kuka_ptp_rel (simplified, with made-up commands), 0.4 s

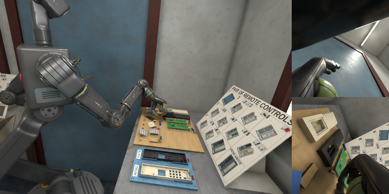R joints 38 -1 -24 83 -40 -107 30, 548 -230 31, -19 -47 -86, 82 -56 13, 0, tips 18 38 107, 19 50 107, 6 44 68, -10 41 61, -21 40 55. L joints -45 16 -17 139 6 66 -5, 219 149 263, 84 -24 49, 44 -24 -86, 96, tips 15 12 123, 21 -106 124, 4 -106 125, -13 -107 122, -28 -104 102. Torso joints 361. Base. Camera -18 -821 435, 56 76 -33, 81 -58 8

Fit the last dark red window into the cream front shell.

R: PTP_REL {A1 -0.85, A2 0.36, A3 -0.65, A4 1.62, A5 0.98, A6 1.23, A7 -1.55}
L: PTP_REL {A1 0.06, A2 -0.02, A3 -0.09, A4 -0.19, A5 -0.04, A6 0.13, A7 -0.04}
